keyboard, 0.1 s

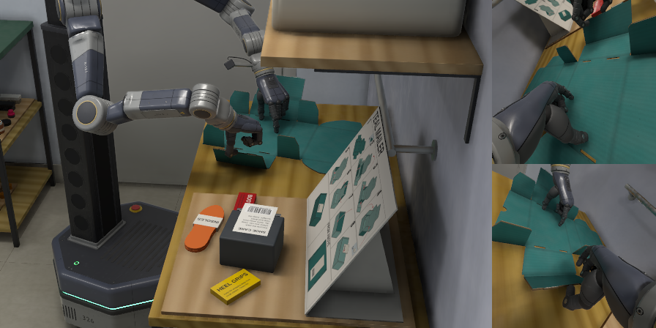R 2 929 1656, 10 99 7, 75 -12 64, 28, tips 17 18 106, 16 77 107, 6 44 74, -10 40 66, -22 39 60. L 74 969 1901, 0 100 -1, -46 1 89, 52, tips 14 0 124, 15 -92 126, 6 -43 74, -10 -41 66, -22 -39 59. Base. Camera 985, 0 50 86, 100 -1 0

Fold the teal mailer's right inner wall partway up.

R> x2 L> z2 index 0 -1 0
